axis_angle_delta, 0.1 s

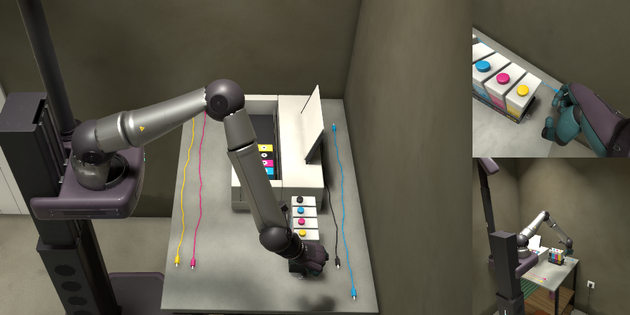R 603 -145 127, -8 19 -98, 100 3 -8, 14, tips 17 27 107, 18 67 107, 6 44 74, -10 40 66, -21 39 60. Base. Camera 403 -985 1448, 1 69 -73, 100 -1 0

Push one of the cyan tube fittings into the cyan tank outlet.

position: 3.9 -1.1 -3.2; rotation: 0.02 0.88 0.48 1.3; gripper: 1.4; thumb: 0.0 0.0 0.0; index: 0.0 0.0 0.0; middle: 0.0 0.0 0.0; ring: 0.0 0.0 0.0; little: 0.0 0.1 0.0
